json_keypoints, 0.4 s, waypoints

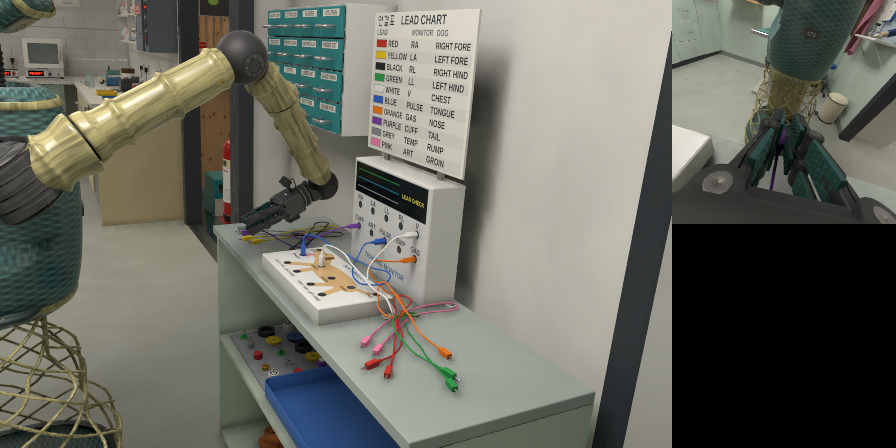R 616 -30 852, -92 -2 -39, -1 100 -2, 11. Base. Camera 56 -1498 1328, 47 84 -29, 88 -47 4
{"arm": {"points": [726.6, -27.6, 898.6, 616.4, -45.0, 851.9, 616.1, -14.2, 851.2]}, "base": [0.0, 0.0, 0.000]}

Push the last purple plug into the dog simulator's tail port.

{"arm": {"points": [668.7, -147.1, 1007.7, 585.5, -160.8, 921.7, 586.6, -140.7, 919.8]}}
